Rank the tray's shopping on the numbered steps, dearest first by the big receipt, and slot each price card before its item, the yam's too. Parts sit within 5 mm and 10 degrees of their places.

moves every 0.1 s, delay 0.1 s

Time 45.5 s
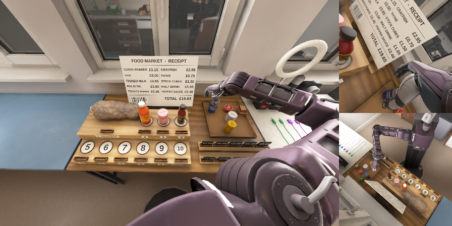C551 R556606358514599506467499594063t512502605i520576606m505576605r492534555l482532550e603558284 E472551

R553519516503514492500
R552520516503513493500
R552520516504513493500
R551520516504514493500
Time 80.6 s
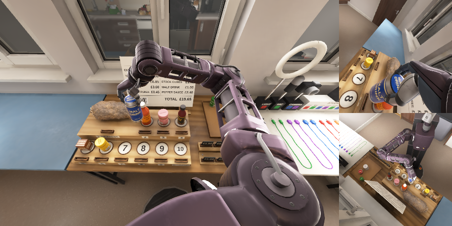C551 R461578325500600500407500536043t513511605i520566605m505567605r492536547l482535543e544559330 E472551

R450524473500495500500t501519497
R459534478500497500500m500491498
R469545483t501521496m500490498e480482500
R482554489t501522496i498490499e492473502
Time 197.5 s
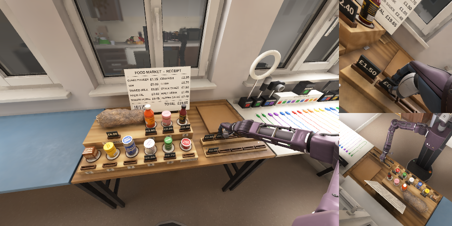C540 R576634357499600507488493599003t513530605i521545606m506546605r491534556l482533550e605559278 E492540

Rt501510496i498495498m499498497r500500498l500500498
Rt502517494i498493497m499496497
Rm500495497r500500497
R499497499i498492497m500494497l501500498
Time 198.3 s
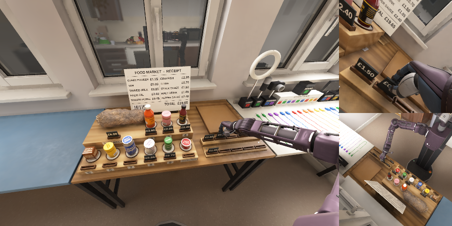C540 R576630357499600507488493599000t513532604i520544606m506545605r492534552l483533547e606558276 E492540

R478461489500500501500
R465472481499500502500r500500498l500500498
R454487475499500504500
R448498472499500505500
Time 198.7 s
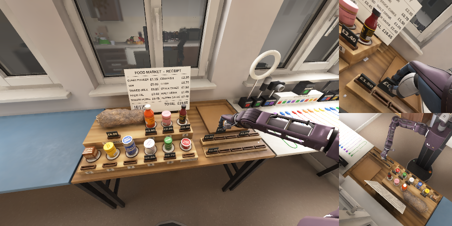C540 R569615353498600507488493599000t513532604i520544606m506545605r492533550l482533545e608555272 E492540

R446506471499500506500r500501498l500501499
R446509471499500506500e492502513
R447512472499499506500e490503519
R448513472499500506500e487505523
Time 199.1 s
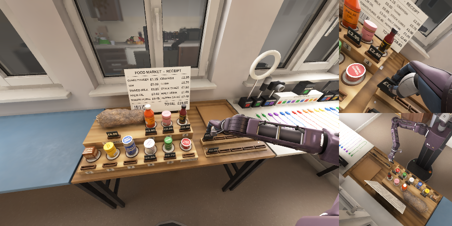C540 R549616342491599506489493599000t513532604i520544606m506545605r492534548l482534543e606555276 E492540

R453515475499500505500
R460516478499500504500
R474517486
R486516492
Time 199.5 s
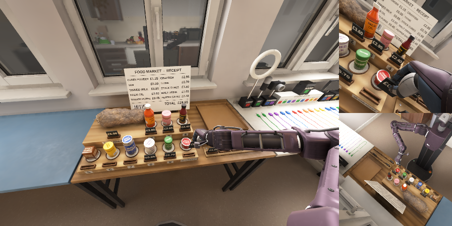C540 R530621332484599505489493599000t513532604i520544606m506545605r492534548l482534543e600558285 E492540

R495511497
hold
hold
hold
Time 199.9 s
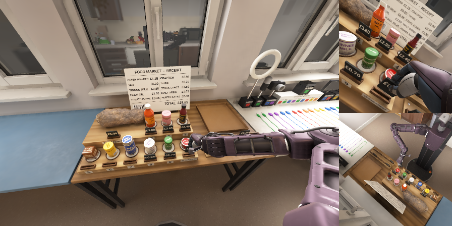C540 R527626330484599505489494599000t513532604i520544606m506545605r492534548l482534543e598561288 E492540

R498503499500501501500
R497507498500503502500
R497511498500503502500
R498511499500502501500
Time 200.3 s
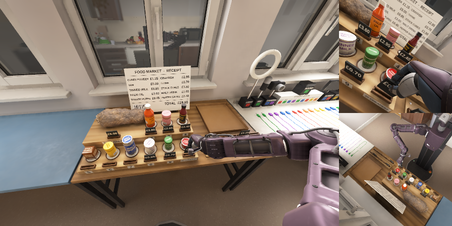C540 R526628330482598505491493599000t513532604i520544606m506545605r492534548l482534543e598562288 E492540

R499511499500501501500
R500510499
R502506500
R502503500500500499500
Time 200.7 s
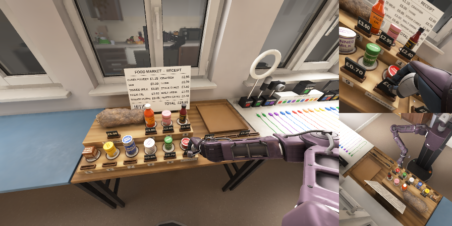C540 R526632330481598505493493600000t513532604i520544606m506545605r492534548l482534543e597564288 E492540

R499503499500500494500
R495505499501500490500e485499516
R493507499502500489500
R493506499501500490500
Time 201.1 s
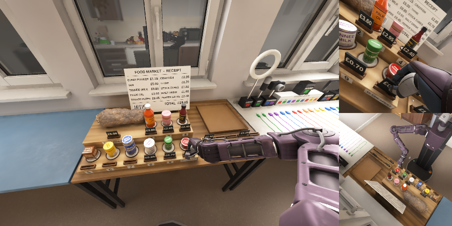C540 R526634330489599506492493599000t513532604i520544606m506545605r492534548l482534543e595565291 E492540

R496504498
R498501499500500497500
hold
hold
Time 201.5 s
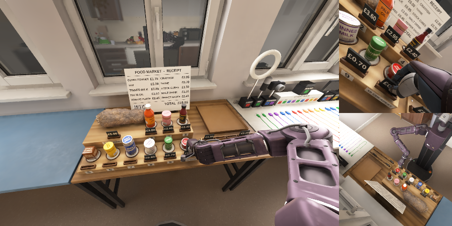C540 R525635330496600506492493599000t513532604i520544606m506545605r492534548l482534543e591566295 E492540

hold
hold
hold
R500501499
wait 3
R499500500t500507498i499496499m499497499r500501500
Rt500499500i500499500m500499500r500500499
R499499500t500498500i500502500m500502500r500499500
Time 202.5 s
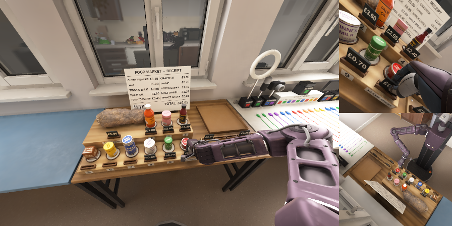C540 R525635330497600506492493599001t513532604i520545606m506545605r492534548l482534543e591566295 E492540

R500497499t500496500i500505500m501504500r500499500
R500488499t500497500i500505500m500505500
R502478500i500505500
R512471505t500499500i500504500r500500503l500500501
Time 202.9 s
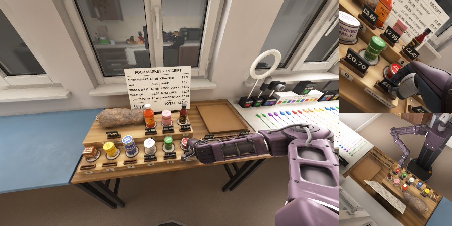C540 R525634330497600506492493599008t512528604i520548606m506549605r492534548l482534543e591565295 E492540

R525470509t500496500i500506499m500505500r500499503l500499504
R540475514t500495500i500506499m500505500r500500505
R548482516i500504500r500500504
R553488518e527491461
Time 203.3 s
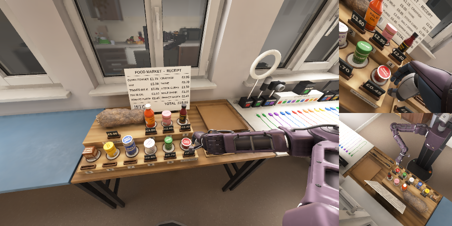C540 R534623333497600506492493599017t512525604i520554605m506554605r492533551l482533546e599559287 E492540

R554492519501499499500m499501500r500500502l500500501e522494464
R554495519l500500501e518498468
R554497519500499499500r500501502l500500503e514501473
R555498519500499499500e510501478
